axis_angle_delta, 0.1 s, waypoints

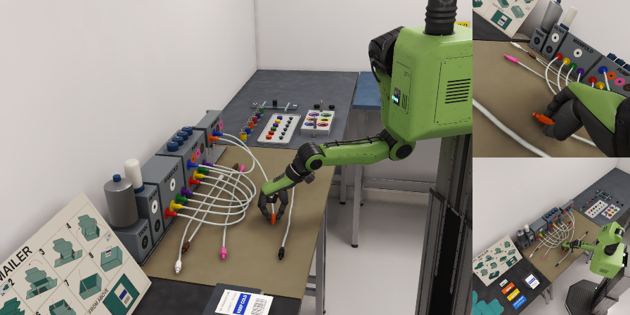R 390 -243 876, 8 5 -100, 95 -31 6, 14, tips 15 31 124, 24 59 126, 6 59 125, -10 40 66. Base. Camera 702 1060 1720, -14 -89 -43, -98 19 -6

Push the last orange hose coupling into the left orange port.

position: 0.0 -0.2 -0.2; rotation: -0.64 0.51 -0.58 0.6; gripper: 0.7; thumb: 0.1 0.3 0.0; index: 0.0 -0.4 0.0; middle: 0.0 -0.3 0.0; ring: 0.0 0.0 0.0
base: 0.0 0.0 0.0
